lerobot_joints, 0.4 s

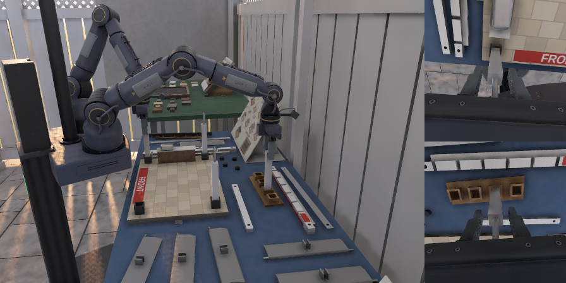R joints 30 50 -9 49 -10 69 -8, 536 -555 951, 0 1 -100, -41 -91 -1, 42. L joints -43 40 7 120 -29 39 48, 273 -42 958, 1 0 -100, -46 -89 0, 42. Torso joints 576. Base. Camera -249 -1385 1428, 51 78 -35, 83 -55 -2
{"right_j1.pos": 30.1, "right_j2.pos": 50.5, "right_j3.pos": -8.6, "right_j4.pos": 48.8, "right_j5.pos": -10.0, "right_j6.pos": 69.5, "right_j7.pos": -8.1, "right_grip.pos": 38, "left_j1.pos": -43.4, "left_j2.pos": 39.8, "left_j3.pos": 7.5, "left_j4.pos": 120.2, "left_j5.pos": -29.0, "left_j6.pos": 39.5, "left_j7.pos": 48.1, "left_grip.pos": 38, "t1.pos": 576.3, "forward.pos": 0.0, "left.pos": 0.0, "turn_left.pos": 0.0}

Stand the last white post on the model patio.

{"right_j1.pos": 30.2, "right_j2.pos": 50.8, "right_j3.pos": -8.5, "right_j4.pos": 48.5, "right_j5.pos": -10.0, "right_j6.pos": 69.5, "right_j7.pos": -8.2, "right_grip.pos": 0, "left_j1.pos": -43.4, "left_j2.pos": 39.8, "left_j3.pos": 7.5, "left_j4.pos": 120.1, "left_j5.pos": -29.0, "left_j6.pos": 39.5, "left_j7.pos": 48.1, "left_grip.pos": 38, "t1.pos": 576.3, "forward.pos": -0.1, "left.pos": 0.0, "turn_left.pos": 0.0}
